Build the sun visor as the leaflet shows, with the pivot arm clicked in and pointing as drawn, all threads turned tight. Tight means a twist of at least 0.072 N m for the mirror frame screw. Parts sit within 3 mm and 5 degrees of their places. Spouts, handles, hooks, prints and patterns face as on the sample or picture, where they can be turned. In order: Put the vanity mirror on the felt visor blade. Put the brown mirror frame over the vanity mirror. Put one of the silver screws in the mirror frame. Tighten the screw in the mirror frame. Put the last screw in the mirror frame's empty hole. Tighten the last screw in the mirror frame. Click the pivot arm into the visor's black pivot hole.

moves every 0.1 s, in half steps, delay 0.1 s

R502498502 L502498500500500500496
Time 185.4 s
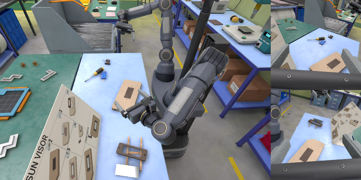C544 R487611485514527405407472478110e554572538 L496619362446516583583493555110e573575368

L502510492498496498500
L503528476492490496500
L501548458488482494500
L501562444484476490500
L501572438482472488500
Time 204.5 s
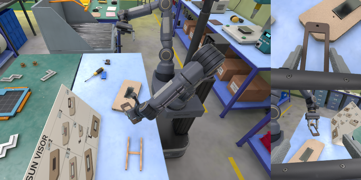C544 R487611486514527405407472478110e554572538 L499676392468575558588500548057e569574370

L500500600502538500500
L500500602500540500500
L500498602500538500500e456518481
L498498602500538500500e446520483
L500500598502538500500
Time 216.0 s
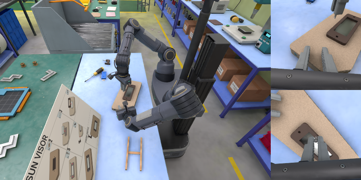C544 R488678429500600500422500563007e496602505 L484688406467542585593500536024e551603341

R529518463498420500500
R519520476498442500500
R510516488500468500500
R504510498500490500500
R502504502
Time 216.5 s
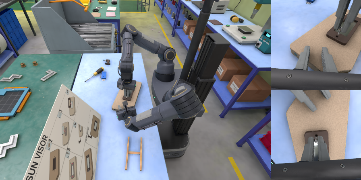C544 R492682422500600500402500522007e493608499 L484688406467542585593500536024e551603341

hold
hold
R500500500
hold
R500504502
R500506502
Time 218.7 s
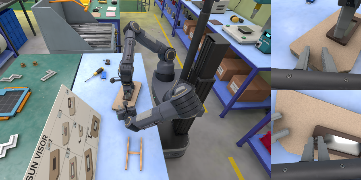C544 R492686422500600500503500600007e499599495 L484688406467542585593500536024e551603341

R502508502500610500500
R502508502500608500500
R502508502500608500500
R502508502500608500500
R502508502500610500500
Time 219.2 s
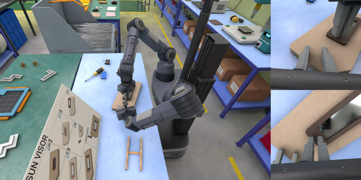C544 R492686422500600500585500553007e506592491 L484688406467542585593500536024e551603341

R502508502500610500500
R502508502500610500500
R502508502500608500500e518488480
R502508502500610500500
R502504500498610500500
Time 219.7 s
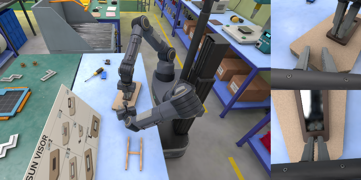C544 R492687422500600500591500458007e512588486 L484688406467542585593500536024e551603341

R502500500498610500500
R502500500500608500500
R502500500500604500500
R502500500498608500500
R502500502500606500500
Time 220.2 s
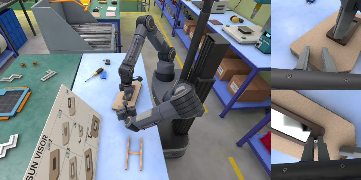C544 R492687422500600500514500401007e520584480 L484688406467542585593500536024e551603341

R502500502500606500500
R502500502500608500500
R502500502500606500500
R502500502500608502500
R502500502500606502500
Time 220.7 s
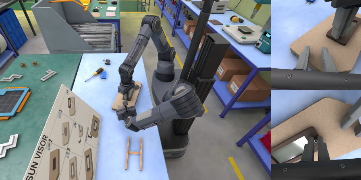C544 R492687422500600500425500434007e529582473 L484688406467542585593500536024e551603341

R502500502500606500500e527500477
R502500502500606500500
R502500502500608500500
R502500502500606500500
R504500502500600500500e549508453
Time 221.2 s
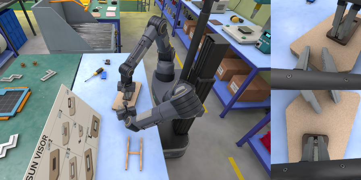C544 R492687422500600500403500525007e537582467 L484688406467542585593500536024e551603341

R502500502500564500500
R504500502500526500500
R504500502500504500500
hold
R504500502500498500510
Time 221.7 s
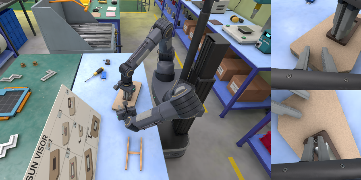C544 R492687422500600500420500560007e542582462 L484688406467542585593500536024e551603341

R504500502500498500508
hold
hold
hold
hold
R500498502500492500500
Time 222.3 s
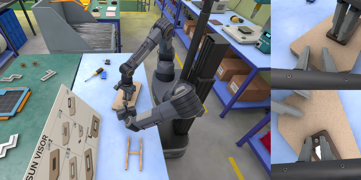C544 R492687422500600500420500560015e542582462 L484688406467542585593500536024e551603341

R500498502500454500500
R500498502500412500500
R500500502500392500500
R500500502500388500500
R502498502500388500500
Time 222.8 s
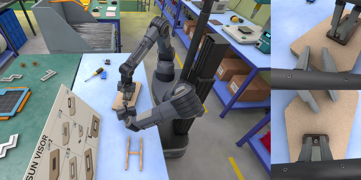C544 R492687422500600500400500491015e536582467 L484688406467542585593500536024e551603341

R502498502500388500500
R502498502500390500500
R502500502500388500500
R502500502500390500500
R500498502500388500500
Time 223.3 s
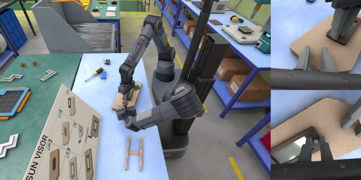C544 R492687422500600500457500410015e527582475 L484688406467542585593500536024e551603341

R500498502500390500500
R502498502500390500500
R502500502500390500500
R502500502500390500500
R502500500500388498500
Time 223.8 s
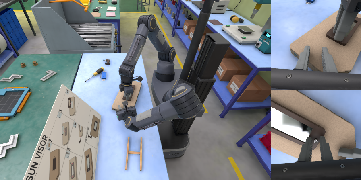C544 R492687422500600500554500416015e519584482 L484688406467542585593500536024e551603341

R502498502500390500500
R500498502500388500500
R502500502500388500500
R502500502500390500500
R502500502500388500500
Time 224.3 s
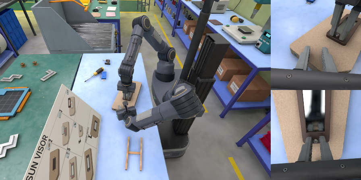C544 R492687422500600500600500503015e511589487 L484688406467542585593500536024e551603341

R502498502500390500500
R500498500500386500500
R502500502500386500500
R502500502500388500500
R502498502500392500500e472528517
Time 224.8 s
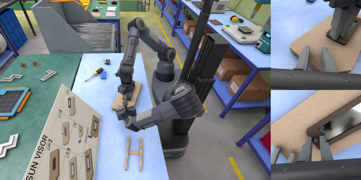C544 R492687422500600500549500587015e504594492 L484688406467542585593500536024e551603341

R502498502500390500500
R500500502498388500500
R502500502500386500500
R502500502500390500500
R502498500500396500500
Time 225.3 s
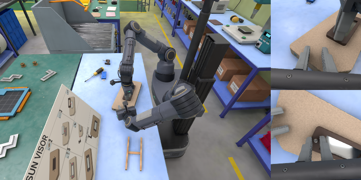C544 R492687422500600500451500587015e497601495 L484688406467542585593500536024e551603341

R500498502500434500500
R500500502498476500500
R502500502
R502498502500500500485
hold
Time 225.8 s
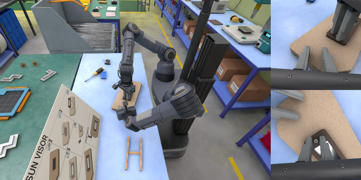C544 R492687422500600500428500569015e496603497 L484688406467542585593500536024e551603341

hold
hold
R502500502500508500500
R502500502500546500500
R502500502500588500500
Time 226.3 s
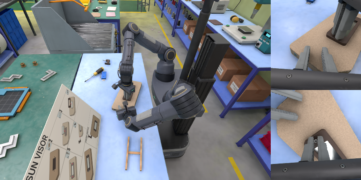C544 R492687422500600500438500579007e497602496 L484688406467542585593500536024e551603341

R502500502500610500500e516480490
R502500502500614500500
R502500502500614500500
R502500502500614500500
R502500502500612500500
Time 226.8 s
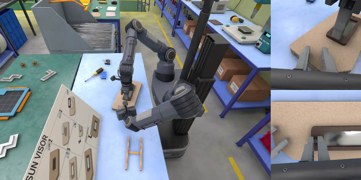C544 R492687422500600500534500594007e502596493 L484688406467542585593500536024e551603341

R502500502500614500500
R502500502500612500500
R502500502500614500500
R502500502502616500500
R502500502502612500500
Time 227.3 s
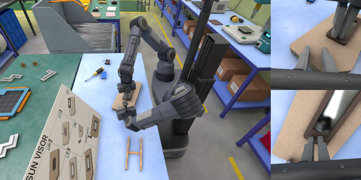C544 R492687422500600500599500517007e510589488 L484688406467542585593500536024e551603341

R502500502500612500500
R502500502500614500500e524486483
R502500502500614500500
R502500502500612500500
R502500502500614500500
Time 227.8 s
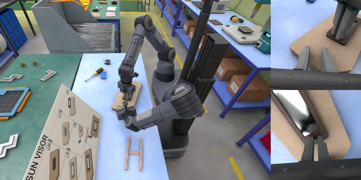C544 R492687422500600500565500424007e517585483 L484688406467542585593500536024e551603341

R502500502500614500500
R502500502500614500500
R502500502500612500500
R502500502500614500500
R502500502500612500500
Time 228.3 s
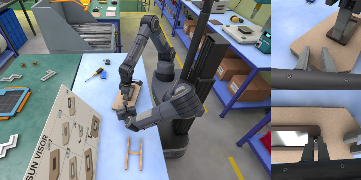C544 R492687422500600500466500406007e526582476 L484688406467542585593500536024e551603341

R502500502502612500500
R502500502502614500500
R502500502500614500500
R502500502500614502500
R502500502500614502500
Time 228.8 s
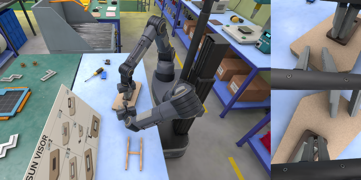C544 R492687422500600500402500482007e535582468 L484688406467542585593500536024e551603341

R502500502500612500500e529504473
R502500502500612500500
R502500502500604500500e549516451
R502500502500566500500
hold
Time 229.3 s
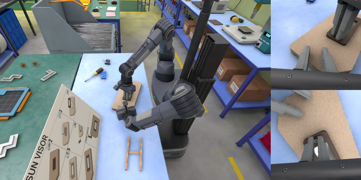C544 R492687422500600500425500566007e545584459 L484688406467542585593500536024e551603341

R502500502500504500500
hold
hold
R502500502500498500510
R502500502500498500507
hold
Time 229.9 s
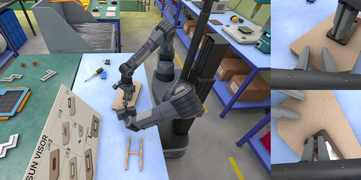C544 R492687422500600500426500567007e545584459 L484688406467542585593500536024e551603341

hold
hold
hold
R500498500500494500500e506504492
R502498500500454500500e504502494
